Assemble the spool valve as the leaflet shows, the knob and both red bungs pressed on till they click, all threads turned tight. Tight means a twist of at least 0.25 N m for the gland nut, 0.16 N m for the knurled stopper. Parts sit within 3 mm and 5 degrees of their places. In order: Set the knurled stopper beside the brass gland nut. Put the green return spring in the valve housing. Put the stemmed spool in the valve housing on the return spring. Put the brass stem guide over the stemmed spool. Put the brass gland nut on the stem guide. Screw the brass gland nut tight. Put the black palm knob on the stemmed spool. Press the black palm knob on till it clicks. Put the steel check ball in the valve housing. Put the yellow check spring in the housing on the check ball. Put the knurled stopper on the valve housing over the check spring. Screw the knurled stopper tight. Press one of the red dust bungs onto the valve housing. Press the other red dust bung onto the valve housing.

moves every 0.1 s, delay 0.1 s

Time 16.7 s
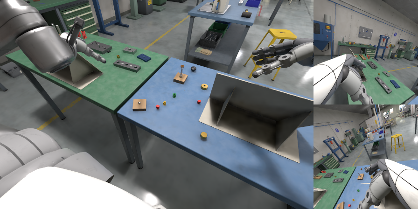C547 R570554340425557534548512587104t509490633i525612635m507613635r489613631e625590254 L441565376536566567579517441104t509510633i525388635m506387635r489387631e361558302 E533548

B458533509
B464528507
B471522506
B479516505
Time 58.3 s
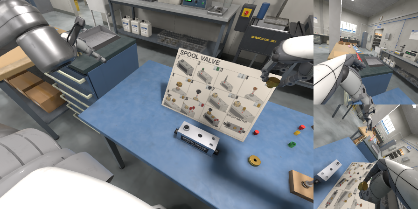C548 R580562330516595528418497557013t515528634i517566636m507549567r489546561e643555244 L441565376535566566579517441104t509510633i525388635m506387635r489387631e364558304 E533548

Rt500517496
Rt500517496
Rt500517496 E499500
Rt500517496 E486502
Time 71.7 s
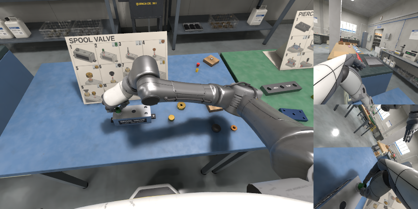C554 R460622334482594529410496456006t516535634i517564635m507549568r489547560e574599327 L364562309486566574598518503104t509510633i525388635m506387635r489387631e349556205 E494554

Rt500511497
Rt500511497
Rt500511497
Rt500511497
Rt500509497i502491497
Rt500504499i501496499
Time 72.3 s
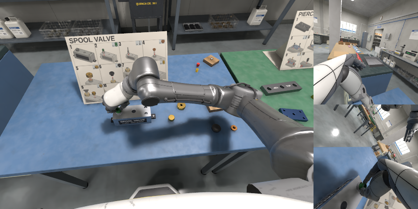C554 R460623334482594529410496456006t516535634i517564635m507549568r489547560e574600327 L364562310486566574598518503104t509510633i525388635m506387635r489387631e349556205 E494554

Rt500499500i500501500
hold
Rt500499500i499501500
Rt500499500
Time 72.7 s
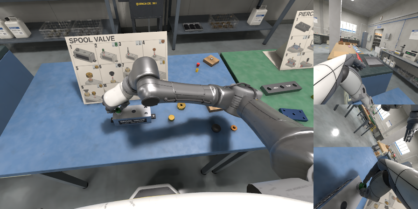C554 R460623334482594529410496456008t516533634i517566636m507549568r489547560e574600327 L364562310486566574598518503104t509510633i525388635m506387635r489387631e349556205 E494554

Rt500498500i500502500
Rt499494500i500507500m500500502r500499502
R502498500t499491500i500510500m500499505r500498506
R502487500t498489500i499512500m500497506r500497507
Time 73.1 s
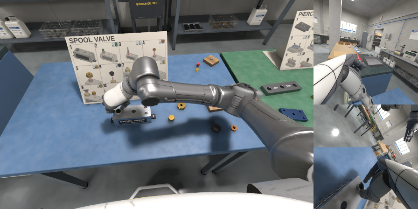C554 R460623334482594529410496456017t515527634i517572636m507549570r489546562e574599327 L364562310486566574598518503104t509510633i525388635m506387635r489387631e349556205 E494554

R503472499t499491500i500510500m500500506r500498507
R517470499498503500500t499495500m499500507r500499505
R535477500496507500500i500503500m499500506
R548488500494509500500r500500502
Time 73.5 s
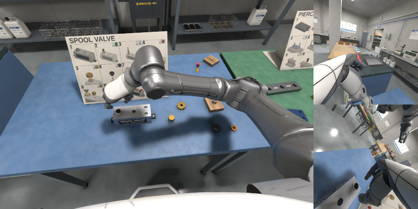C554 R466613334483594528409495459029t513519634i517582636m507548577r489544570e577595330 L364562309486566574598517503104t509510633i525388635m506387635r489387631e349556205 E494554

R553499500493510500500m500500502
R555504500493511500500e549505476
R554505500493511500500
R554505500493511499500
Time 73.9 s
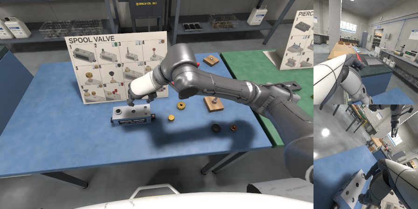C554 R491612334486597520403491477029t513519634i516582636m506547580r489544571e602595319 L364562309486566574598518503104t509510633i525388635m506387635r489387631e348556205 E494554

R554505501493511499500
R555505501493511499500
R555505500493511499500
R555505500494511499500
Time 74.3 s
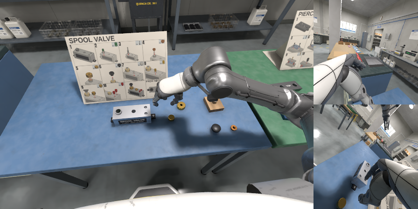C554 R514614334489599512401490494030t513519634i516582636m507547580r489544571e624590304 L364562310486566574598517503104t509510633i525388635m506387635r489387631e348556205 E494554

R555505501494511500500
R555505501493511500500
R554505501493511499500e533473460
R553505505493511499500
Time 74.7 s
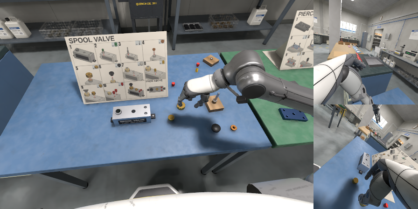C554 R535616335490599505401490510030t513519634i516582636m507547580r489544571e638581290 L364562310486566574598518503104t509510633i525388635m506387635r489387631e348556205 E494554

R552505511493511499500
R549505520493511500500
R544506529493512500500
R537508535493512499500
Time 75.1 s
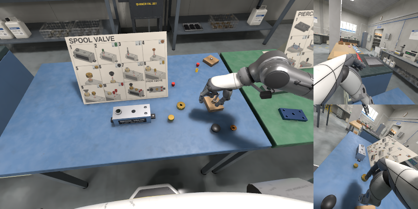C554 R557619342490599496404491528030t513519634i516582636m507547580r489544571e648569277 L364562310486566574598518503104t509510633i525388635m506387635r489387631e348556205 E494554

R531511538493511499500
R521513528495508499500
R510514514498505499500
R504510505
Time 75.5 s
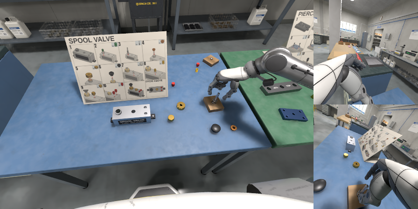C554 R569625355489599488410495542030t513519634i516582636m507547580r489544571e646571279 L364562310486566574598518503104t509510633i525388635m506387635r489387631e348556204 E494554

hold
R500500499500500499500
hold
hold
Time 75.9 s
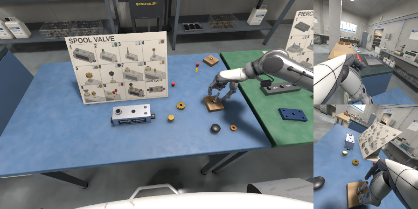C554 R569626356490599488410496543030t513519634i516582636m507547580r489544571e646572280 L364562310486566574598518503104t509510633i525388635m506387635r489387631e348556205 E494554

hold
hold
R499499499
hold
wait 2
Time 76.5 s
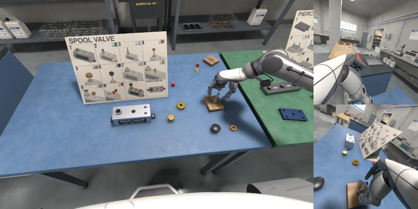C554 R569626356490599488410496543030t513519634i516582636m507547580r489544571e646572280 L364562310486566574598518503104t509510633i525388635m506387635r489387631e348556205 E494554

R500509499t501503500i500497500
R500518498t501505500i500494500
R501518499t501505500
R500514499t501504500i500494500
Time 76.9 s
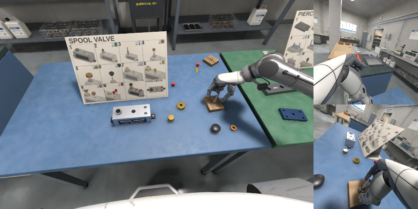C554 R569632356490599488410496543023t514523634i516578636m507547580r489544571e645576280 L364562310486566574598518503104t509510633i525388635m506387635r489387631e348556205 E494554

R500507499t501504500i500494500
Rt501504500i500494500
Rt501504500i500494500
Rt501504500i500494500
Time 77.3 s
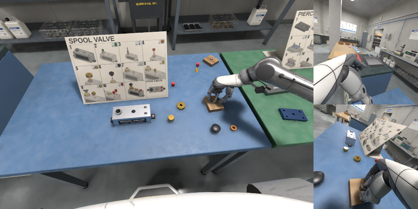C554 R569634356490599488410496543015t515527634i517571636m507547580r489544571e645577280 L364562310486566574598518503104t509510633i525388635m506387635r489387631e348556205 E494554

Rt501504500i500494500
Rt500504500i500494500
Rt501504500i501494500
Rt501504500i501493500
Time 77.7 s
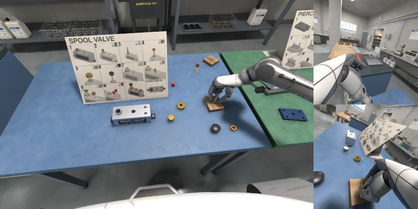C554 R569634356490599488410496543008t515531634i517565636m507547580r489544571e645577280 L364562310486566574598518503104t509510633i525388635m506387635r489387631e348556205 E494554

Rt500503499i500495498
Rt500509498i501490496m500500498r500500498
Rt501515496i502485494m500500496r500500497
R500500499t502517495i503485494r500500497
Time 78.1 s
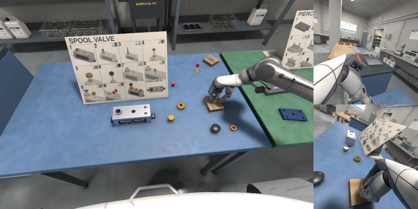C554 R569634356490599488410496543007t515532634i517563635m507547579r489544570e645577280 L364562310486566574598518503104t509510633i525388635m506387635r489387631e348556205 E494554

Rt502518495i503484495m500500497r500500497
Rt502517495m500500497r500500497
Rt501517495i502484494m500500497r500500497
Rt501516495m500500497r500500497
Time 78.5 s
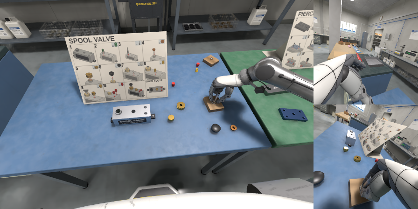C554 R569634356490599488410496543006t516533634i518563636m507548575r489544566e645577280 L364562310486566574598518503104t509510633i525388635m506387635r489387631e348556205 E494554

R500497499t501516495m500500497r500501497
R500485499t502516495m500500497r500501497
R498471499t502516495m500500497
R484467496500497500500t502516495m500500497r500501498
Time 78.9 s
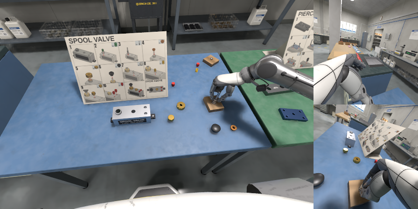C554 R568628355490599488410496543007t516532634i517562636m507548571r489545562e645573280 L364562310486566574598518503104t509510633i525388635m506387635r489387631e348556205 E494554

R468471493500494500500t502517495m500500497
R457481492500491500500t502517495m500501498r500501499
R452490490500490501500t502517495r499501499
R450494490500490501500t502517495
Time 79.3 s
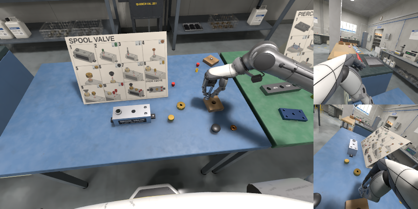C554 R551620352492599487405496532007t516532634i517562636m507549568r489546561e640576290 L364562310486566574598518503104t509510633i525388635m506387635r489387631e348556205 E494554

R450494490500490500500t502517495
R450494489500491500500t502517495
R450494489500491501500t502517495
R450494490500490501500t502517495
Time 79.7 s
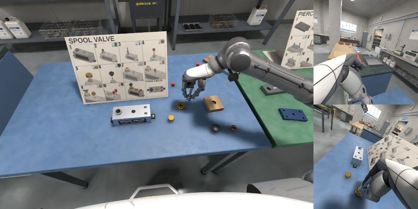C554 R529618348494599486402496518007t516532634i517562636m507549568r488546560e628582304 L364562310486566574598518503104t509510633i525388635m506387635r489387631e348556205 E494554

R450494490500490501500t502517495
R451494489500490501500t502517495
R451495489501490501500t502517495
R451494490501491500500t502517495
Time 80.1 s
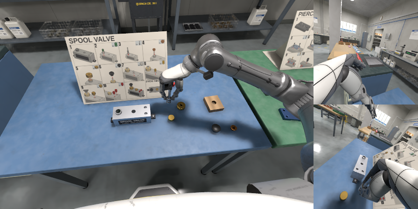C554 R507616344496599485400496502007t516532634i517562636m507549568r488546560e612587318 L364562309486566574598518503104t509510633i525388635m506387635r489387631e348556205 E494554

R451494489500491500500t502517495
R450494490500490501500t502517495
R451494490501490501500t502517495
R451494489501491501500t502517495
